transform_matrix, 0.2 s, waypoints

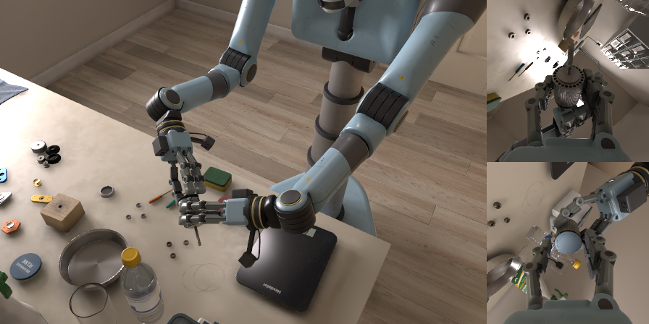R 635 -110 158, 60 70 -39, -16 58 80, 52. L 663 -84 140, 29 -90 -33, 63 -8 77, 43. Camera 1063 297 835, -60 -37 -70, -53 85 0
right matrix: -0.787 -0.155 0.598 0.635 0.418 0.579 0.700 -0.110 -0.455 0.800 -0.391 0.158; gripper: 0.052
left matrix: 0.721 0.629 0.291 0.663 0.435 -0.084 -0.897 -0.084 -0.539 0.773 -0.334 0.140; gripper: 0.043

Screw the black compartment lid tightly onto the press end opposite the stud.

right matrix: -0.634 -0.487 0.601 0.635 0.114 0.709 0.696 -0.109 -0.765 0.510 -0.394 0.159
left matrix: 0.721 0.628 0.291 0.662 0.435 -0.083 -0.897 -0.084 -0.539 0.773 -0.333 0.141; gripper: 0.031
